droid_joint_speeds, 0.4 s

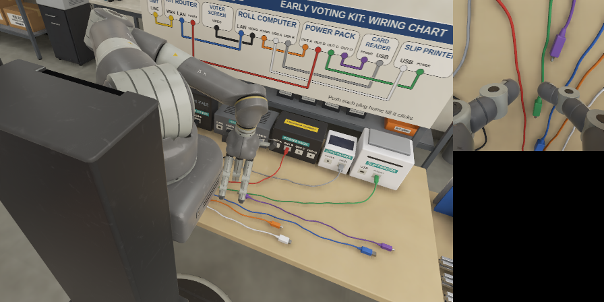R joints -54 91 -64 133 -43 -89 -69, 408 -57 81, 2 5 -100, -98 -21 -3, 19, tips 0 -22 176, 30 120 161, 0 20 178, -30 125 157. Torso joints 929. Base. Camera -259 -245 775, 71 25 -66, 38 -92 6

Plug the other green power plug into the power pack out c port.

[-0.49, -0.05, 0.20, 0.16, 0.11, 0.15, -0.08, 0.87, 0.000, 0.000, 0.000, 0.000, 0.000, 0.000, 0.000, 0.000, 0.000, 0.000, 0.000, 0.000, -0.003, 0.000, 0.000, 0.000]
